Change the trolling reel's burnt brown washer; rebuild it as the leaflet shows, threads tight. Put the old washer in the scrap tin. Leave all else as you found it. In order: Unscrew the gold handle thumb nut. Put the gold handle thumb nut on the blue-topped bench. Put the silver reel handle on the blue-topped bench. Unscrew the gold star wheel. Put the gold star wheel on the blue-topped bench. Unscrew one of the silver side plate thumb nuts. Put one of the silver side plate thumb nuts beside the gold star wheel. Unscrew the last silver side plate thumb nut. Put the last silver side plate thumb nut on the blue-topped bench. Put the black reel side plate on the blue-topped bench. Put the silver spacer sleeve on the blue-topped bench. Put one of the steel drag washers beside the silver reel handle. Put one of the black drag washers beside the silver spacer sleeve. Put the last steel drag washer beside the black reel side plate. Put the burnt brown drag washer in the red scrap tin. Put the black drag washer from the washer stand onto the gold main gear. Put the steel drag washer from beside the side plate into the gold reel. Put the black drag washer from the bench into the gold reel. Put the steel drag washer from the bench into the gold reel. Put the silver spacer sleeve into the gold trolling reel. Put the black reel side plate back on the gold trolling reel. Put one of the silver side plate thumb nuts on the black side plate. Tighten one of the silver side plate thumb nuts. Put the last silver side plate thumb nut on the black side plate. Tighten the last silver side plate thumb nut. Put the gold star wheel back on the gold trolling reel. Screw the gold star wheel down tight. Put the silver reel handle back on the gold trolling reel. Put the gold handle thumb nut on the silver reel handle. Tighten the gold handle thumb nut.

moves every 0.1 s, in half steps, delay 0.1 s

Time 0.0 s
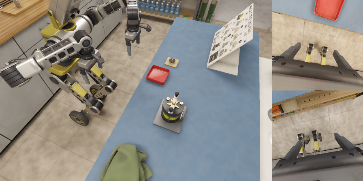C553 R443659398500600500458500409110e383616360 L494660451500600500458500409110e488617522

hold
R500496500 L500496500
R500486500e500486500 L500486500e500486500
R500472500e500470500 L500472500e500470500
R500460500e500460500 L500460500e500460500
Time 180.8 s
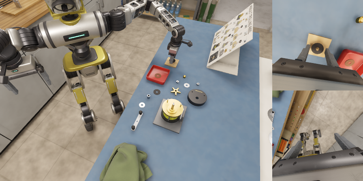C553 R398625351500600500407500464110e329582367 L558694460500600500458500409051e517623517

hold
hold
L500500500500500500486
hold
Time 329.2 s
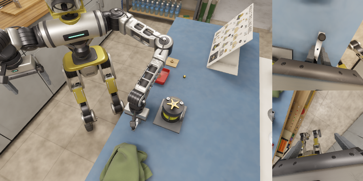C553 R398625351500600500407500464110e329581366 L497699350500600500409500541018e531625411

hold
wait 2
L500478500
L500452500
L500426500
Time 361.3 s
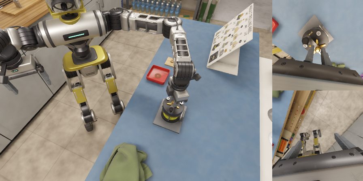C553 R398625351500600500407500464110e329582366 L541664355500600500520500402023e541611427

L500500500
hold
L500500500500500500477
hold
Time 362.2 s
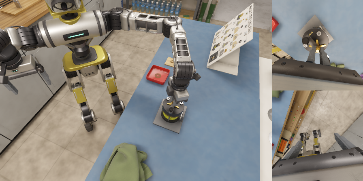C553 R398625351500600500407500464110e329582366 L541664355500600500514500401015e541611427

L500500500500600500500
L500500500500602500500e500496502
L500500500500600500500
L500500500500600500500
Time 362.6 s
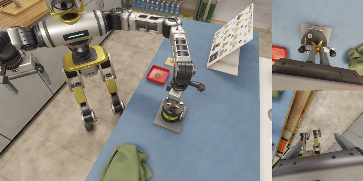C553 R398625351500600500407500464110e329582366 L541664355500600500444500417015e541611427

L500500500500600500500
L500500500500600500500e500500500
L500500500500600500500
L500500500500602500500
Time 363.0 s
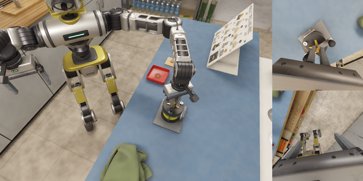C553 R398625351500600500407500464110e329582366 L541664355500600500402500479015e541612427

L500500500500602500500e500496502
L500500500500600500500
L500500500500600500500
L500500500500600500500
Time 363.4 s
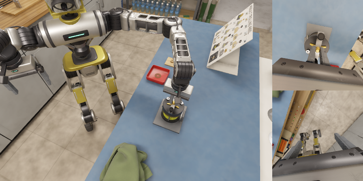C553 R398625351500600500407500464110e329582366 L541664355500600500421500562015e541612427

L500500500500600500500
L500500500500602500500e500500500
L500500500500602500500
L500500500500600500500
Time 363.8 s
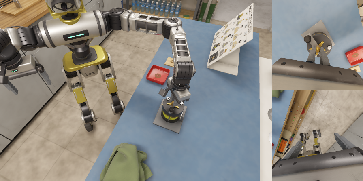C553 R398625351500600500407500464110e329582366 L541664355500600500477500597015e541612427

L500500500500600500500e500498502
L500500500500602500500
L500500500500602500500
L500500500500602500500
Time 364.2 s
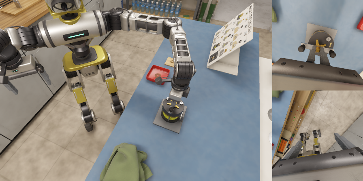C553 R398625351500600500407500464110e329582366 L541664355500600500551500586015e541612427

L500500500500604500500e500496502
L500500500500580500500
L500500500500538500500
hold
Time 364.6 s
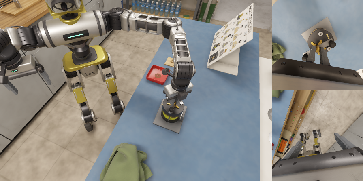C553 R398625351500600500407500464110e329582366 L541664355500600500595500532015e541612427

hold
L500500500500500500512
hold
hold
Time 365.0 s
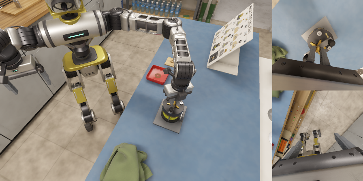C553 R398625351500600500407500464110e329582366 L541664355500600500596500528027e541612427

hold
L500498500
L500480500
L500460500500500500540
L500442502500500500540
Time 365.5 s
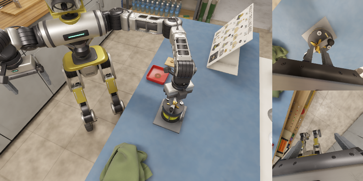C553 R398625351500600500407500464110e329582366 L541661355500600500596500528027e541612427

L495434506500496500540
L486432523500494500540
L472436542500492500540
L463456557500492500512e516482550
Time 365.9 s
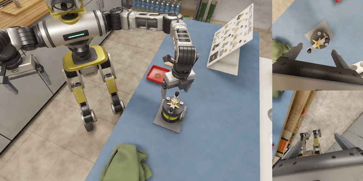C553 R398625350500600500407500464110e329582366 L538647359500600500595500531109e541607428

L460476563500494500500
L467490551502496500500
L477496536502496502500
L486498519
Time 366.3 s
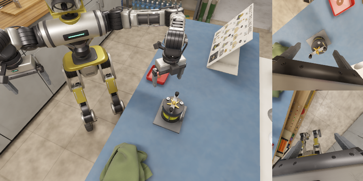C553 R398625351500600500407500464110e329582366 L531641370500600500594500535110e544605438

L495500506500500500500
hold
hold
hold
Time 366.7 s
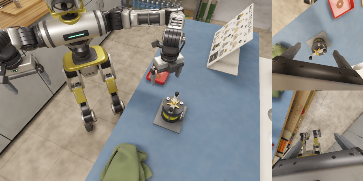C553 R398625351500600500407500464110e329582366 L530641372500600500593500536110e545605440

L500500500
hold
hold
hold
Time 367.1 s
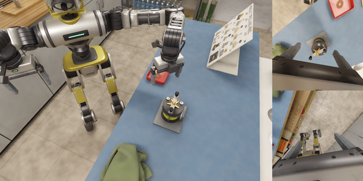C553 R398625351500600500407500464110e329582366 L530641372500600500593500536110e545605440

hold
hold
hold
hold
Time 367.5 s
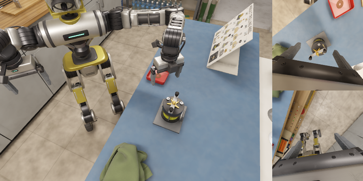C553 R398625351500600500407500464110e329582366 L530641372500600500593500536110e545605440

done
